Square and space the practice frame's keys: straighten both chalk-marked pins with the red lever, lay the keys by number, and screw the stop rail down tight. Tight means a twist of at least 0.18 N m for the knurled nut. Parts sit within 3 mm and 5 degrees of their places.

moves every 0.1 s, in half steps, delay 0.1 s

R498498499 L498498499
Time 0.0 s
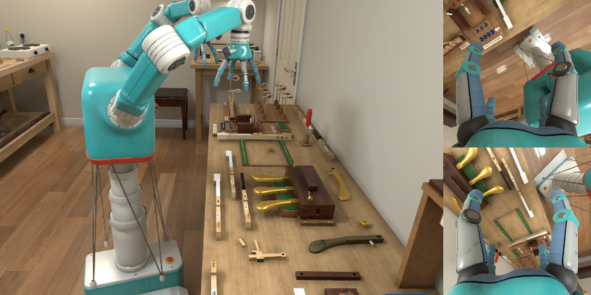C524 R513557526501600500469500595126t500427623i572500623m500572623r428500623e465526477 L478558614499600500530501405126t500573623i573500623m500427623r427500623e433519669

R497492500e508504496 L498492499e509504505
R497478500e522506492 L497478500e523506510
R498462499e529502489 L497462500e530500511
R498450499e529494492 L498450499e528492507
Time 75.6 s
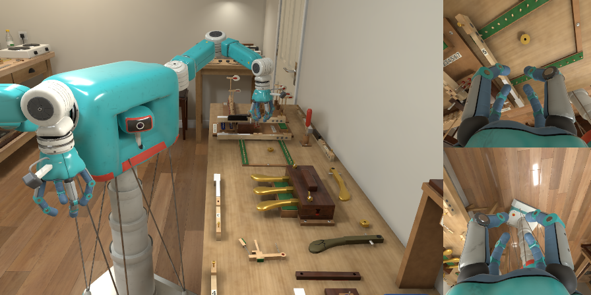C524 R425591396500600500435500576041t500473623i527500623m500528623r473500623e353542398 L543613592505600499531497405035t500524623i524500623m500475623r476500623e494544649

L462502381500528500500
L462500381499528502500
L459502381500528503500
L459500381500528503500
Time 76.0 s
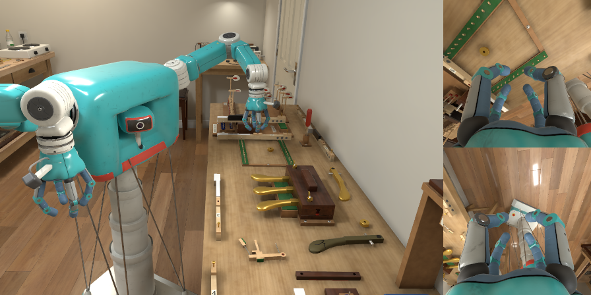C524 R425591396500600500435500576041t500473623i527500623m500528623r473500623e353542398 L534614566504600498510498401035t500524623i524500623m500475623r476500623e509544637

L459500381499528502500e566498400
L460500379500526500500
L460500379500526500500
L459500381499528502500
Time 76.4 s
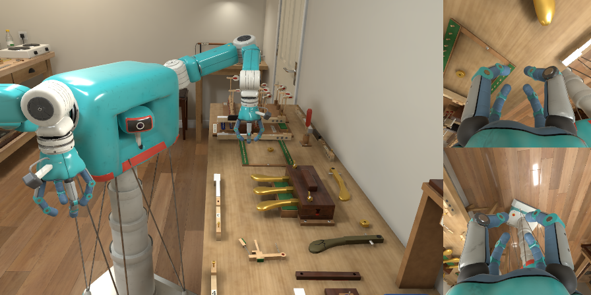C524 R425591396500600500435500576041t500473623i527500623m500528623r473500623e353542398 L525614539503600498489499401035t500524623i524500623m500475623r476500623e525544614

L459500381499528502500e528504374
L459500381500528500500e516504370
L459502381502528501500e505508371
L459502381502528501500
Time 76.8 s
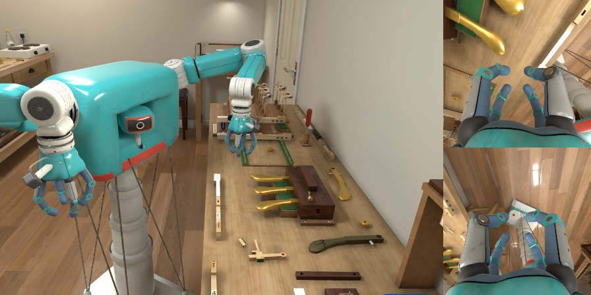C524 R425591396500600500435500576041t500473623i527500623m500528623r473500623e353541398 L516615512501600499468499405035t500524623i524500623m500475623r476500623e531545586

L459500381500528500500
L459500381500528500500
L459500381500528500500
L459500381500528500500
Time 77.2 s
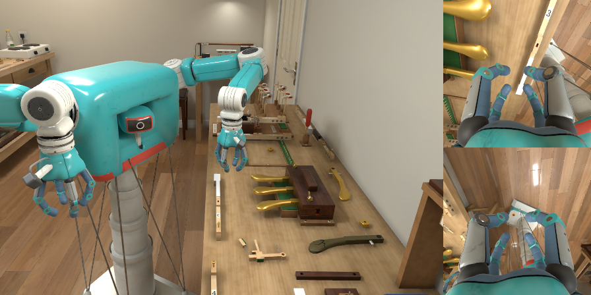C524 R426591396500600500435500576041t500473623i527500623m500528623r473500623e353541398 L508616486500600500449500414035t500524623i524500623m500475623r476500623e528548558

L461504385500526500500
L464518397498524499500
L470534415498520499500
L482544445500512500500
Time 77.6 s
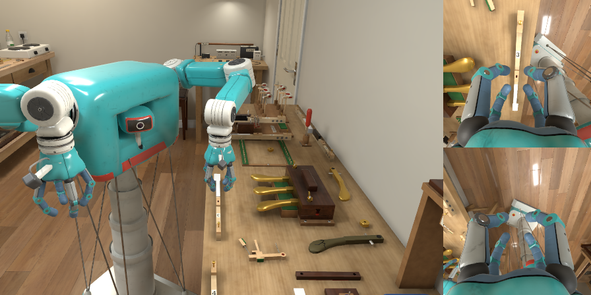C524 R425591396500600500435500576041t500473623i527500623m500528623r473500623e353541398 L499619462500600500433500426035t500524623i524500623m500475623r476500623e515554534

L492546471500506500500
L497540488
L498528496
L499514502
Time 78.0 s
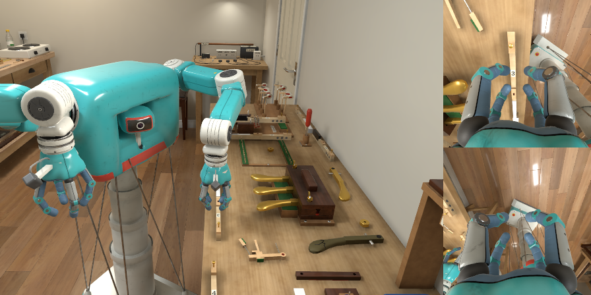C524 R426591396500600500435500576041t500473623i527500623m500528623r473500623e353541398 L497629455500600501430500429035t500524623i524500623m500475623r476500623e508561526

L499502502498500499500
hold
hold
L504508501t500505500i504500500m500496500r495500500
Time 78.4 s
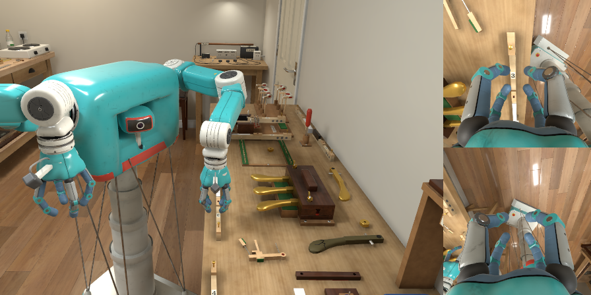C524 R426591396500600500435500576041t500473623i527500623m500528623r473500623e353541398 L497630455500600500430500429035t500524623i524500623m500475623r476500623e508562526

L510520500t500507500i507500500m500493500r493500500
L510530500502500501500
L509532502
L504528501
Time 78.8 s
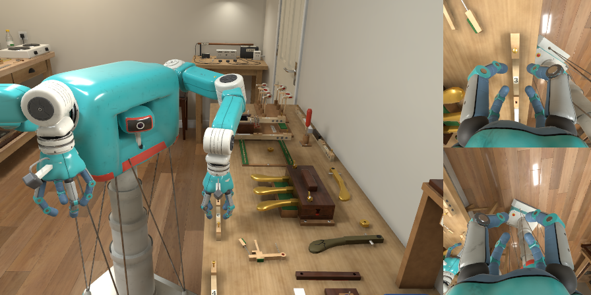C524 R426591396500600500435500576041t500473623i527500623m500528623r473500623e353541398 L499636455500600501430500429048t500531623i531500623m500469623r470500623e508566526

L502522501
L499520502
L500518500
L498508499
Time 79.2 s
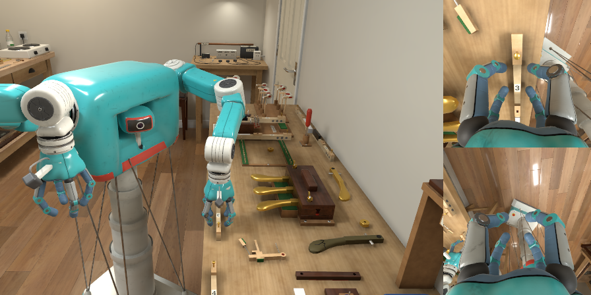C524 R426591396500600500435500576041t500473623i527500623m500528623r473500623e353541398 L500641455500600501430500429049t500531623i531500623m500469623r469500623e507570525

L497500500
hold
hold
R507500501500490500500t500496500i504500500m500504500r496500500 L500498500t500496500i495500500m500504500r504500500
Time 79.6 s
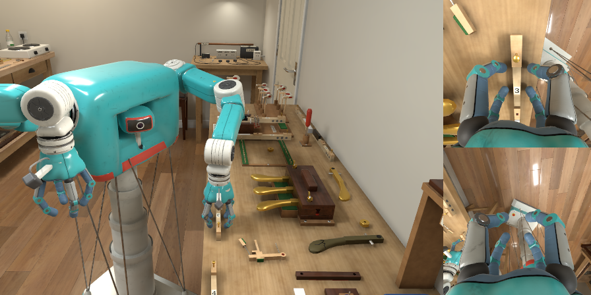C524 R426591396500600500435500576041t500473623i527500623m500528623r473500623e353541398 L500642455500600501430500429049t500531623i531500623m500469623r469500623e507570525

R514504501500478500500 Lt500488500i488500500m500512500r511500500
R523506500500470500500 Li488500500m500512500r511500500
R528508499500462500500 L499498502t500488500i487500500m500513500r512500500
R534510499500452500500 Lt500497499i494500498m500505498r504500499
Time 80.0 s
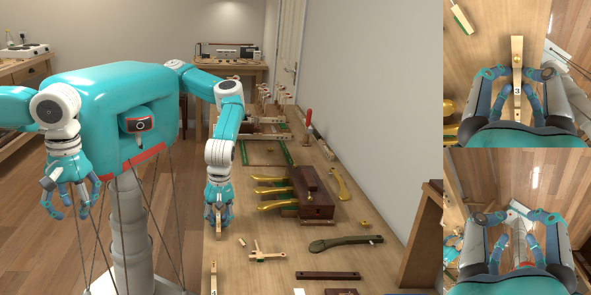C524 R430592396500600500423500563049t500469623i531500623m500531623r469500623e356541396 L500642455500600501430500429028t500520623i521500624m500479624r478500623e507570525

R540512498500444500500 Lt500489495i484500492m500516492r515500493
R546514500501436498500 Lt500499499i498500499m500503499r503500499
R548516500501430498500 L500494500t500492497i489500496m500510496r510500496
R550516498498430499500 L499480502t500484492i478500488m500521488r521500488
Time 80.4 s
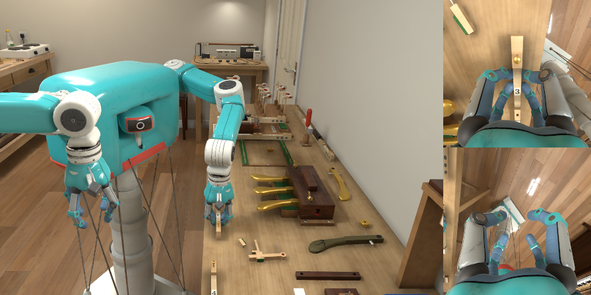C524 R441596396500600500401500516049t500469623i531500623m500532623r469500623e368543392 L500642455500600501430500429018t500516622i515500622m500485622r484500622e507570525

R550516498498430499500 L499460502t500478486i469500478m500530479r530500479
R550516501501430498500e551504490 L499440502t500480487i472500480m500527481r528500481
R551516500501430498500 L499422504500498500500t500482489i474500482m500526483r526500483
R550514498500428500500 L507406526500494500500t500483490i475500483m500525484r525500484
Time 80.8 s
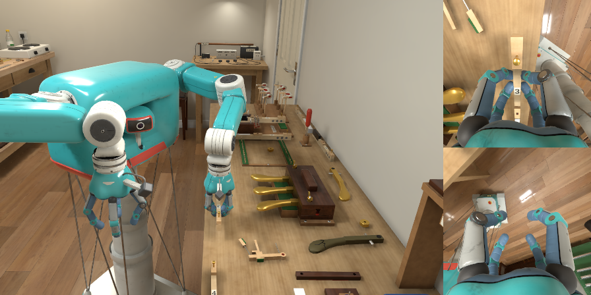C524 R451600396500600500405500470049t500469623i531500623m500532623r469500623e377544389 L500633456500600500430500429015t500514622i514500622m500486622r485500622e508566526

R550516498500428500500 L515402552500488500500i475500484m500524484
R550516501500430497500 L526424584500480500500t500484491i476500485m500524485r524500485
R550516501500430497500 L533452607502476501500m500523485e562448600
R551516500500428500500 L537472621502474501500i477500485r523500485e559462610
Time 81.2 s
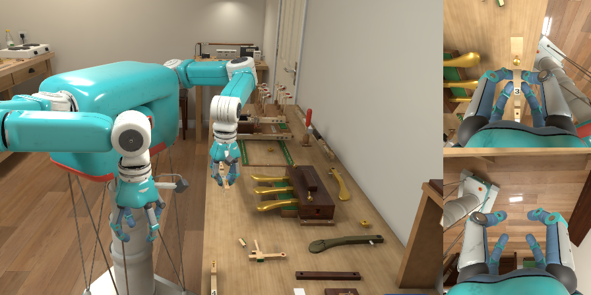C524 R464605395500600500439500420049t500469623i531500623m500532623r469500623e392547387 L506614473500600500440500420015t500514622i514500622m500486622r485500622e521550543

R551516500500428500500 L539484625502472501500t500485491
R550516498500430500500 L539492625502470501500i477500486m500522486r523500486
R550514498500430497500 L539490625500470500500
R548516500500428497500 L539490625502472501500
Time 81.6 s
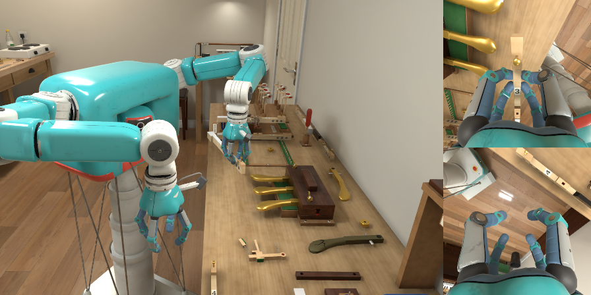C524 R474608395499600500483500402049t500469623i531500623m500532623r469500623e401551388 L513612496500600500457500410015t500514622i514500622m500486622r485500622e529546563

R548516500500428500500 L539490625503472500500
R551516500500430500500e551512512 L539490625503470500500e493486625
R550518498500430500500 L539490625502470501500e481486628
R544524499498434499500 L537488624500472500500i478501486r522501486e471492625
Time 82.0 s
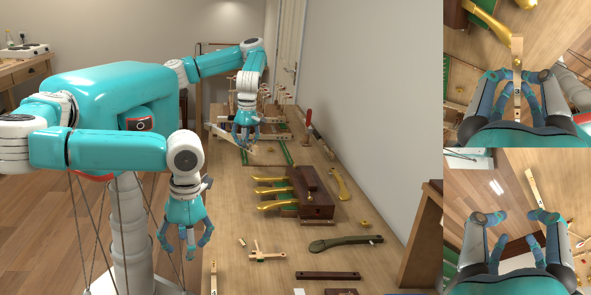C524 R487613394499600500542501409049t500469623i531500623m500532623r469500623e415555390 L524610528500600500481500402015t500514622i514500622m500486622r485500622e529543599

R538534500500442497500 L537490624500472500500e460496621
R530540501501458498500 L540490623502472501500
R517544501500472500500 L540490623502472501500
R510538500498484499500 L539488625503472500500
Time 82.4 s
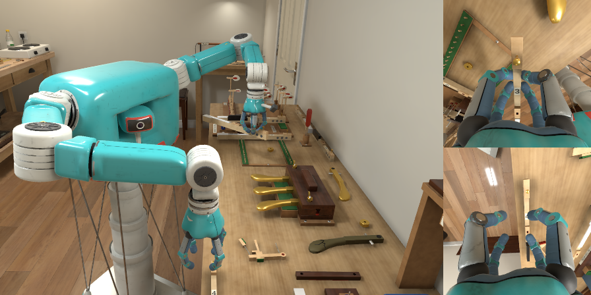C524 R494621394500600500568501427049t500469623i531500623m500532623r469500623e421559392 L532608551499600500500500400015t500514622i514500622m500486622r485500622e522542619

R503530500 L537488624503472500500
R499522502500498500500 L537488624500472500500
R499516502 L539488625500470500500
R497508500 L539488625502470501500
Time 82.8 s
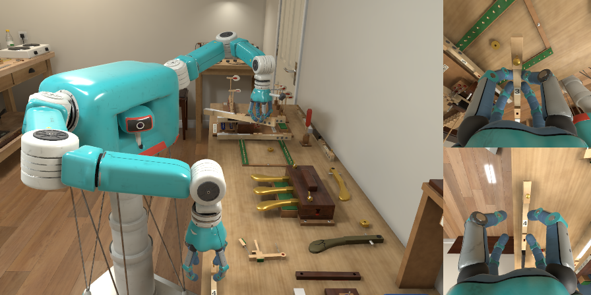C524 R495628394500600500572500431049t500469623i531500623m500532623r469500623e423563393 L541606579499600500522500402015t500514622i514500622m500486622r485500622e507543639

L539488622502472501500
L539490622501472498500t500485492i478501487r523501486
L539490625501472498500
L539488625500472500500
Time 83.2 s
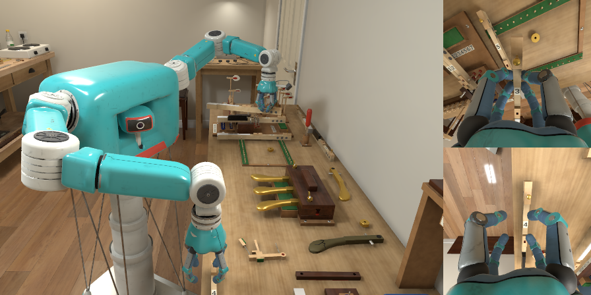C524 R495629394500600500572500431049t500469623i531500623m500532623r469500623e423564393 L551604610499600500545500411015t500514622i514500622m500486622r485500622e491543650

L539490622502472501500
L539496622502472501500t500486492i479501487r522501486
L538506619500472500500i479501488m499521487r522501487
L533528603501476498500i480501488r521501487
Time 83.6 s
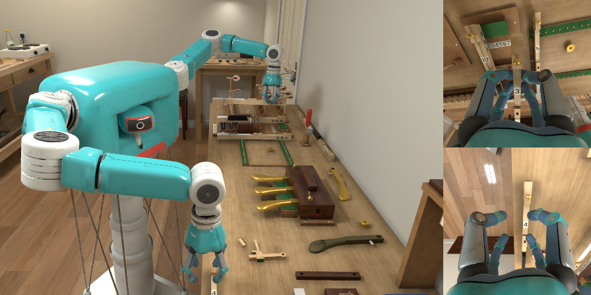C524 R495629394500600500572500431049t500469623i531500623m500532623r469500623e423564393 L559604633498600499561501421015t500514622i514500622m500486622r485500622e489543651

L525550581501482498500i480501488m499521487r521501487
L516558548500488500500i480501488m499521487r521501487
L507554523i480501488r521501487
L501542508i480501488r521501487
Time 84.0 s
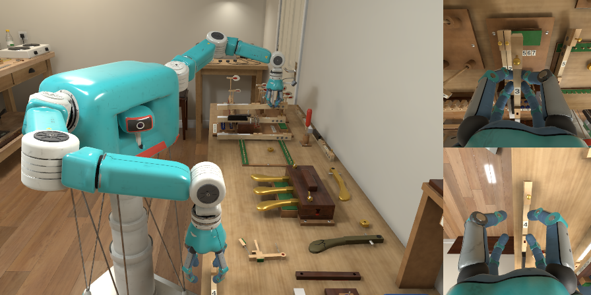C524 R495629394500600500572500431049t500469623i531500623m500532623r469500623e423564393 L564617649498600499571501429015t500514622i514500622m500486622r485500622e494545650

L499528502i480502489r521501487
L498512499i480502489r521501487
L498502499i480502489r521502487
Li480502489r521502487
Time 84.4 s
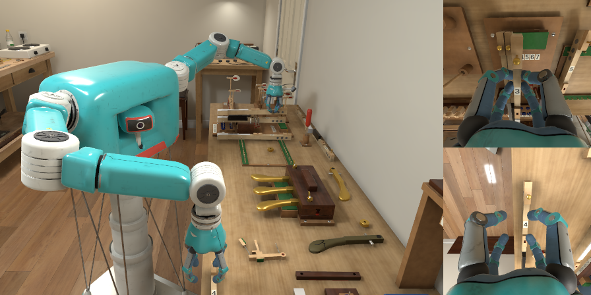C524 R495629394500600500572500431049t500469623i531500623m500532623r469500623e423564393 L564621649499600499571501429015t500514622i514500622m500486622r485500622e495546649

Li480502489m499520488r521502487
L499496502i481502489m499520488r521502487
R504498501 L499498502502498501500t500487493i481502489m499520488r521502487
R508500499 L499500502i481502489m499520488r521502487
R510500500 L500502500i481502489m499520488r521502487
R510500500501498498500 Li481502489m499520488r521502487
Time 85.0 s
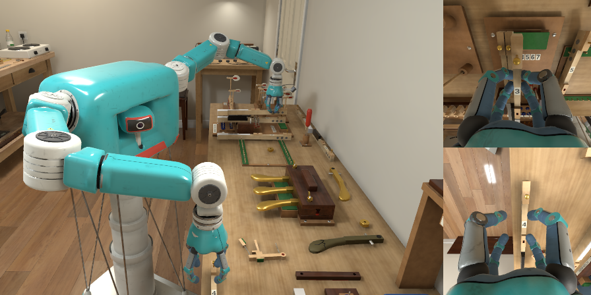C524 R496629394500600500572500431049t500469623i531500623m500532623r469500623e424564394 L564621649498600500571501430015t500515622i514500622m500486622r485500622e495546649

R510498500 L497500500502500501500i481502489m499520488r521502487
R508500499 L497502500i481502489m499520488r521502487
R506504499498500499500 L499502502i481502489m499520488r520502487
R503508500 L499502502i481502489m499520488r520502487
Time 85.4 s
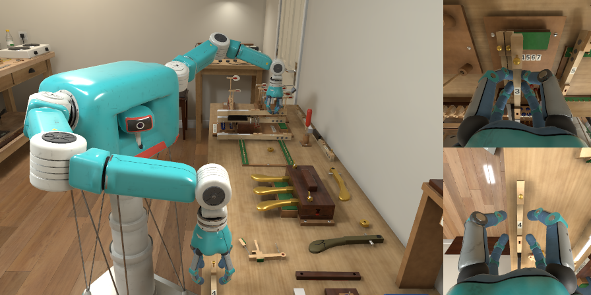C524 R498629394500600501573500431049t500469623i531500623m500532623r469500623e426565395 L564622649498600501571502430015t500515622i514500622m500486622r485500622e496546649

R502508501 L497502500i481502489m499520488r520502487
R502508501 L497502500500500503500i481502489m499520488r520502487
R500508500 L499502502i481502489m499520488r521502487
R501508498500498500500 L499502502i481502489m499520488r521502487
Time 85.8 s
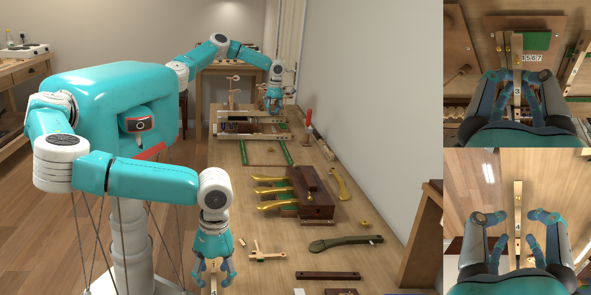C524 R499632394501600500573499431049t500469623i531500623m500532623r469500623e427566395 L564623649497600501571503430015t500515622i514500622m500486622r485500622e496547649

R500508500 L499502502i481502489m499520488r521502487
R502508501 L497502500i481502489m499520488r521502487
R502508501 L497502500501500498500i481502489m499520488r521502487
R499508502 L497504500i481502489m499520488r521502487
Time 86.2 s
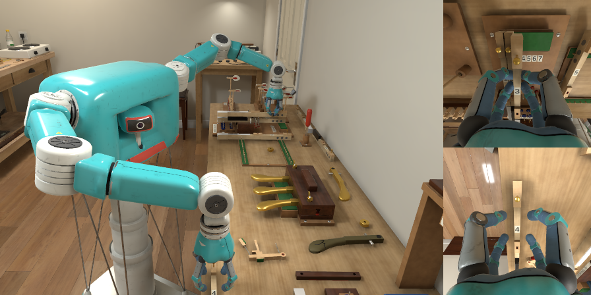C524 R499634394501600500573500432049t500469623i531500623m500532623r469500623e428568395 L564625649497600501571503430015t500515622i514500622m500486622r485500622e497547648

R497508500 L499504502i481503489m499520488r521502487
R497508500 L499506502500500497500i481503489m499520488r521502487
R500508500 L497506500i481503489m499520488r521502487
R500508500 L497504500501500496500i481503489m499520488r521503487
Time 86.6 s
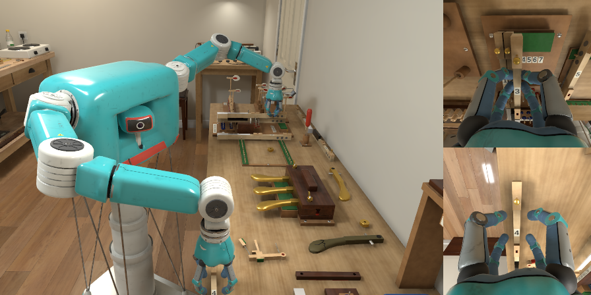C524 R499637394501600500573500432049t500469623i531500623m500532623r469500623e428569396 L564626649498600502571502430015t500515622i514500622m500486622r485500622e497547649

R497508500 L497504500501500493500i481503489m499520488r521503487
R497508500 L497504500501500493500i481503489m499520488r521503487
R499506502 L497506500499500494500i481503489m499520488r521503487
L497506500i482503489m499520488r521503487
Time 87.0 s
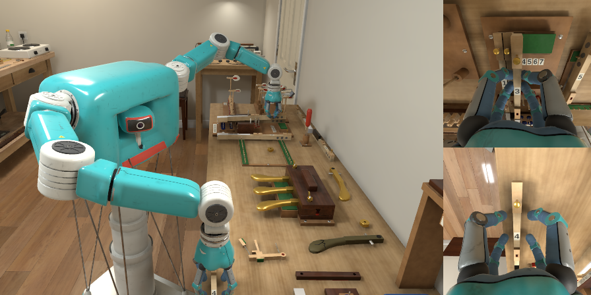C524 R499639394501600500573500432049t500469623i531500623m500532623r469500623e428571396 L564628649503600502571499430015t500515622i514500622m500486622r485500622e495546650

L497506500i482503489m499520488r521503487
Li482503490m499520488r521503487
Li481503490m499520488r521503487
Li481503490m499520488r521503487
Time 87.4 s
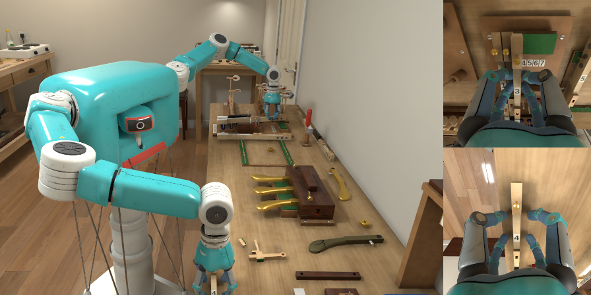C524 R500640394501600500573500432049t500469623i531500623m500532623r469500623e428571396 L563630649504600502572499430015t500515622i514500622m500486622r485500622e495547650

Li481503490m499520488r521503487
Rt500506500i494500500m500494500r507500500 L499498502501500498500t500492496i488502494m499513493r513502493
R498498499t500512500i488500500m500489500r512500500 Lt500499499i498500499m500502499r502500499
Rt500512500i488500500m500489500r512500500 L497498500t500501500i501500500m500499500r499500500
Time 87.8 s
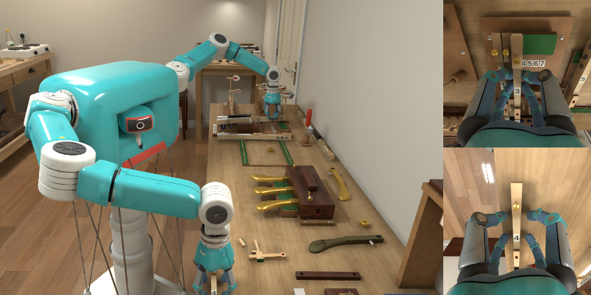C524 R500640394501600500573500432043t500472623i528500623m500529623r472500623e428571396 L564630649504600502571498430016t500515622i514500623m500486622r485500622e495546650

R499500502t500511500i488500500m500488500r512500500 Lt500502500i502500500m500498500r498500500
Rt500505500i495500500m500495500r506500500 Lt500503500i503500500m500497500r497500500
Rt500504500i495500500m500495500r505500500 Lt500506500i507500500m500494500r494500500
Rt500502499i496500498m500497499r504500498 L500492500t500507500i508500500m500492500r492500500
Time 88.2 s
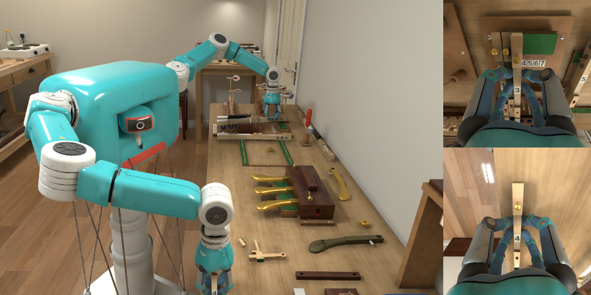C524 R500640394501600500573500432020t500484623i517500624m500518623r483500624e428571396 L563630649504600502572499430025t500520622i519500623m500482622r481500622e494546650

Rt500509495i486500493m500488494r513500493 L500478500i506500500r495500500
R498490499t500514492i479500488m500481489r520500488 L497462500m500497501r498500501
R497474500t500512493i481500489m500483490 L495446496498502499500m500499501
R499456502m500483491 L490434487500508500500t500500501r500500501
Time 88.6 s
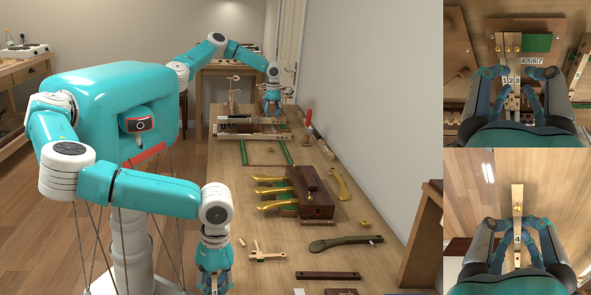C524 R499638394501600500573500432015t500486622i515500622m500515622r486500622e428570396 L563623649504600502571498430036t500525623i524500623m500476623r476500623e492545651

R500438500500504500500t500512494i481500489 L480426467499518502500
R502422501500510500500m500482490 L469428442499528502500
R504404508500522500500 L456442420499538502500
R507394513500538500500 L448456408500544503500
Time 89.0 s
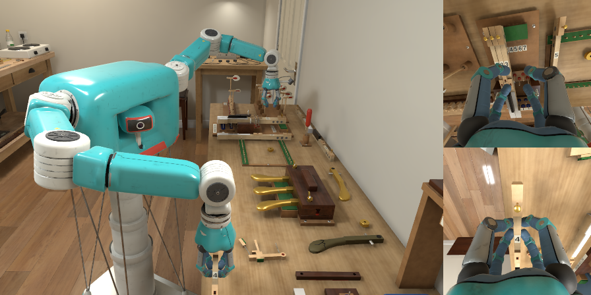C524 R500625394501600500569500428015t500486622i515500622m500515622r486500622e427565395 L558609639504600501559498419036t500525623i525500623m500476623r476500623e487542652

R514404518497556500500m500483490 L447462402500548503500
R517424524499568502500 L447466402500548503500e492502504
R519448525500572500500t500511494i482500490m500484491r517500491 L447468399500548503500
R517464524500574500500 L447468402500548503500
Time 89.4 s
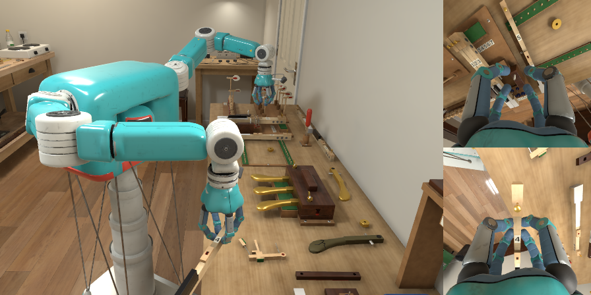C524 R504605399501600500525500403015t500486622i515500622m500515622r486500622e431554398 L545600615502600500521500402035t500525623i525500623m500476623r476500623e482541654

R514476524500574500500 L448468405500546503500
R516480525498572499500 L454470413499542502500
R516482525499572502500 L461474426498536503500
R516482525499574502500 L469480442500528503500
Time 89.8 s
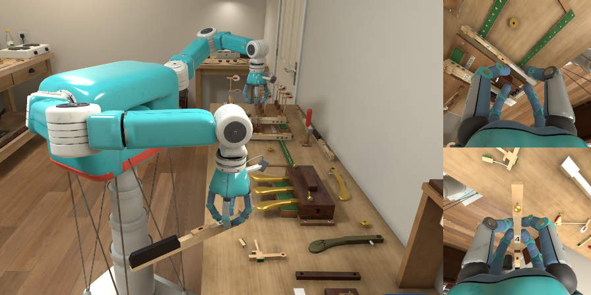C524 R507601404501600500477500403015t500486622i515500622m500515622r486500622e433552401 L536595597501600500492500400035t500525623i525500623m500476623r476500623e486541652

R517482524500574500500e518482519 L477486459500520503500
R517482524498574499500 L484488475499512502500
R514480524498574499500 L491492488
R515482527500572500500 L497498498500502500500
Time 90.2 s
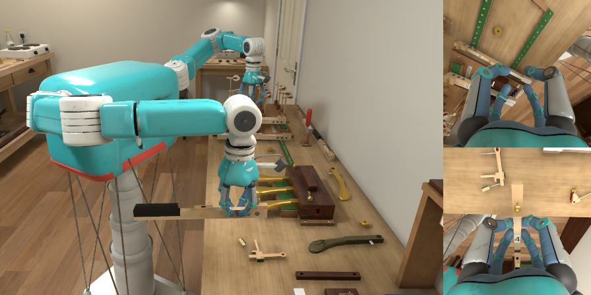C524 R511598409500600499428499430015t500486622i515500622m500515622r486500622e438549405 L531592589500600500479500402035t500525623i525500623m500476623r476500623e491541650

R516482525500572500500
R516482525500574500500i483500490m501485492r516500491 L499498502
R515480522500574500500
R514480524500572500500
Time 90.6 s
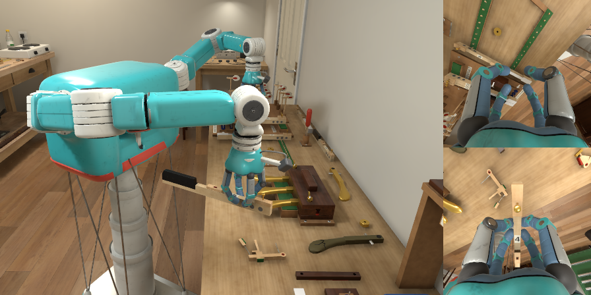C524 R514595414500600500402500479015t500486622i515500622m500515622r486500622e442546409 L531592589500600500478500402035t500525623i525500623m500476623r476500623e491541650

R514482524500570500500
R515484522500566500500
R514486518500556500500
R509488515500546500500
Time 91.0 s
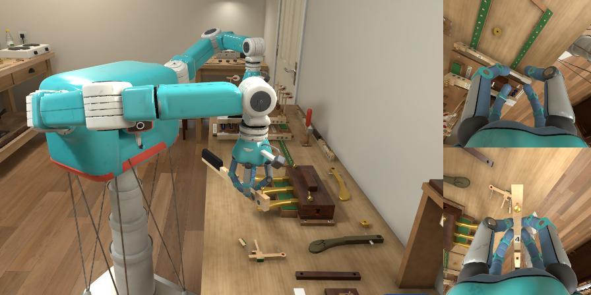C524 R518591420500600500406500534015t500486622i515500622m500515622r486500622e446544415 L531592589500600500478500402035t500525623i525500623m500476623r476500623e491541650

R504490511500534500500
R502492507500520500500
R501494506500508500500
R499496502
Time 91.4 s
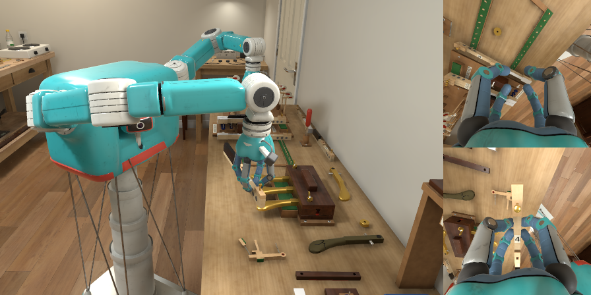C524 R519590421500600501413499550015t500486622i515500622m500515622r486500622e447544417 L531592589500600500478500402035t500525623i525500623m500476623r476500623e491541650

hold
hold
B499500502
R499496502 B496500508
B492500519
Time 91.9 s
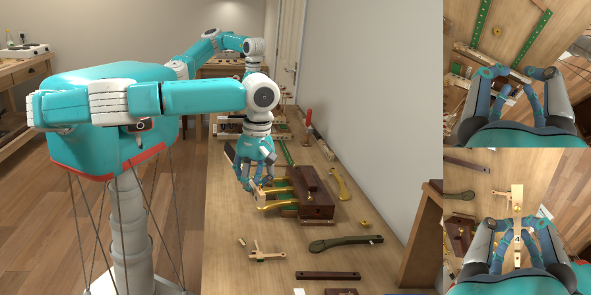C524 R519590421499600501414499550015t500486622i515500622m500515622r486500622e447544417 L531592589500600500478500402035t500525623i525500623m500476623r476500623e491541650

R496494505 B488500531
B484501541
L498498503 B479502551
R500498500 L498498503 B475502562
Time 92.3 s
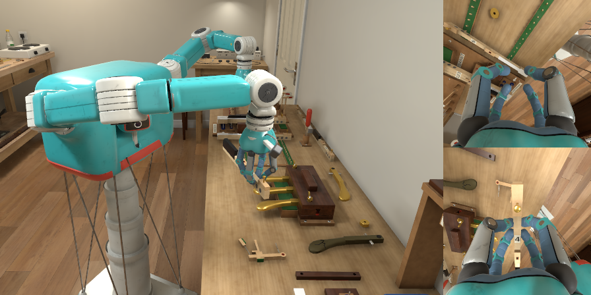C524 R522590433499600501409499542015t500486622i515500622m500515622r486500622e451544423 L519592601500600500487500401035t500525623i525500623m500476623r476500623e470541659

R498496503 B473503576
B471504586
R502498501 L500498500500498500500 B468505597
R502498501i482499490m501485492r516499491 L499498502 B467505605
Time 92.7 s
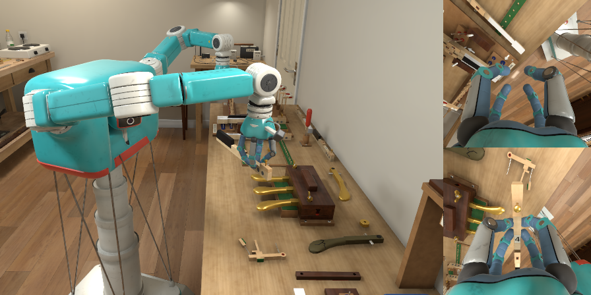C524 R524590452499600500405499530015t500486622i515500622m500515622r486500622e455544432 L498592618500600500500500400035t500525623i525500623m500476623r476500623e445541668

R499496502i482499490m501485492r516499491 B467507605
Ri482499490m501485492r516499491 B466509604
R502498501i482499490m501485492r516499491 B467511603
Ri482499490m501485492r516499491 B468513599
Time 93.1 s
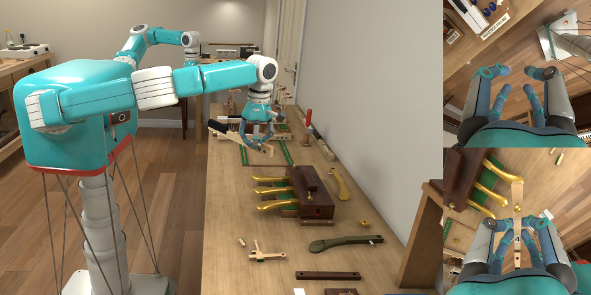C524 R526590484499600500400499507015t500486622i515500622m500515622r486500622e463544448 L463592639500600500524500403035t500525623i525500623m500476623r476500623e400541676

Ri482499490m501485492r516499491 B470515593
R500498497i482499490m501485492r516499491 B474517586
Ri482499490m501485492r516499491 B478519578
Ri482499490m501485492r516499491 L503498500 B482520570
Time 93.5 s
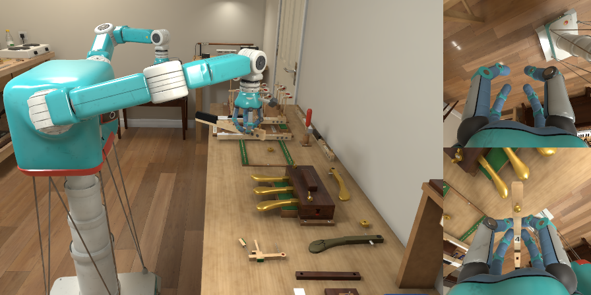C524 R521590510499600500401499488015t500486622i515500622m500515622r486500622e467544463 L429592651500600500542500409035t500525623i525500623m500476623r476500623e361541674

R501498498i482499490m502485492r516499491 B487521560
R501498498i482499490m502485492r516499491 B492523548
Ri482499490m502485492r516499491 L503498500 B498524536
R501498498i482499490m502485492r516499491 L503498500500502500500 B507525529
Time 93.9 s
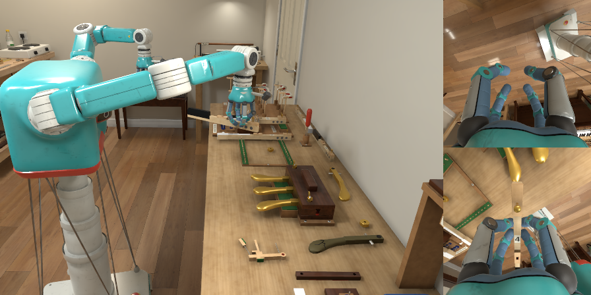C524 R517590524499600500403500477015t500486622i515500622m500515622r486500622e468544472 L410592654500600500552500414035t500525623i525500623m500476623r476500623e340541670

R500498500i482499490m502485492r516499491 B519526522
Ri482499490m502485492r516499491 L503500502 B531526513
Ri482499490m502485492r516499491 B542525514
Ri482499490m502485492r516499491 B551525525
